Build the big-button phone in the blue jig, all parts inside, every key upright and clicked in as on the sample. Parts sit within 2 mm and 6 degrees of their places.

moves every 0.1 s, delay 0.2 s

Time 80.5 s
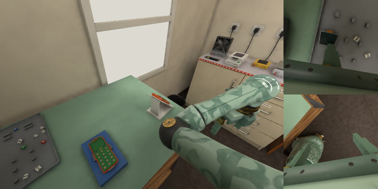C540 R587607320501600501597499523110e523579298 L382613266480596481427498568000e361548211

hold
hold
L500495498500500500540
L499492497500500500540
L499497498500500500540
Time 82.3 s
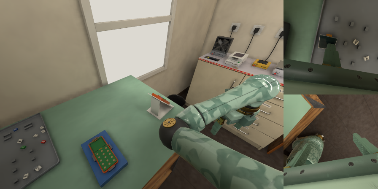C540 R587607320501600501597499523110e523579298 L380613264481596481427499568000e361547209

L500500502
L500500504
L500499505
L500499505
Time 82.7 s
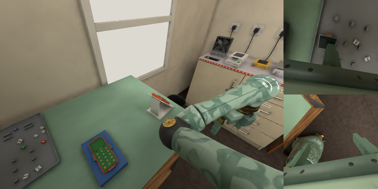C540 R587607320501600501597499523110e523579298 L380614264481596481427499568000e361547210

L500499505
L500499504
L500498503
L500497501
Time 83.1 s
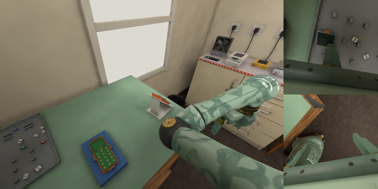C540 R587607320501600501597499523110e523579298 L380614266481596481427499568000e361548212

L500495500
L500493499
hold
hold
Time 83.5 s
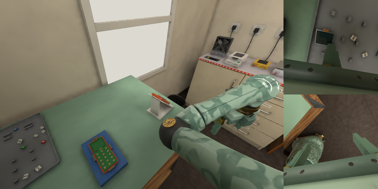C540 R587607320501600501597499523110e523579298 L380612267481596481427499568000e361548212

hold
L501495499500500500540
L502491498500500500540
L503494495500500500540
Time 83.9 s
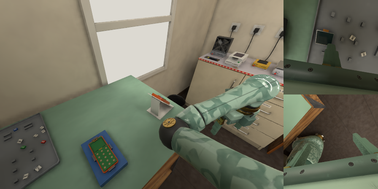C540 R587607320501600501597499523110e523579298 L380612267481596481427499568000e361548212

L504499492500500500521
L503503494
L501504497
L500503499
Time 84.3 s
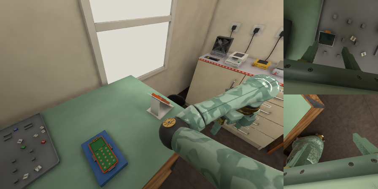C540 R587607320501600501597499523110e523579298 L382610265481596481427499568061e361547210

hold
hold
hold
L498500498500500500460
L496502496500500500460
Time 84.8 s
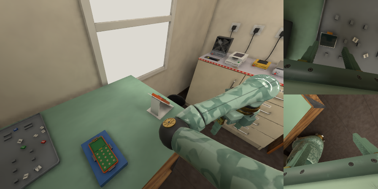C540 R587607320501600501597499523110e523579298 L382611265481596481427499568061e361547210

L497504497500500500460
L499505499500500500475
L500505500
L500504499
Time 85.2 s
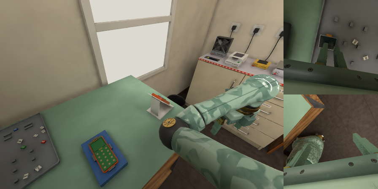C540 R587607320501600501597499523110e523579298 L380612264481596481427499568002e361547209

L500502499
hold
L501500502
L500500503
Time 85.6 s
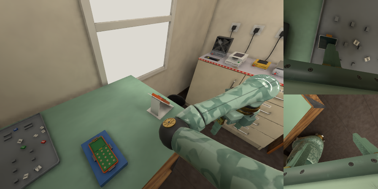C540 R587607320501600501597499523110e523579298 L380614264481596481427499568000e361547209

L500500504
L500499504
L500499504
L500499503
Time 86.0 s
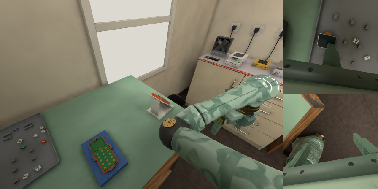C540 R587607320501600501597499523110e523579298 L380614265481596481427499568000e361548210

L500499503
L500499503
L500499502
L500497501
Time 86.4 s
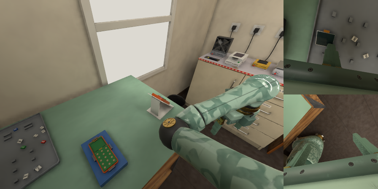C540 R587607320501600501597499523110e523579298 L380614267481596481427499568000e361548212

L500494500
L500493499
hold
hold
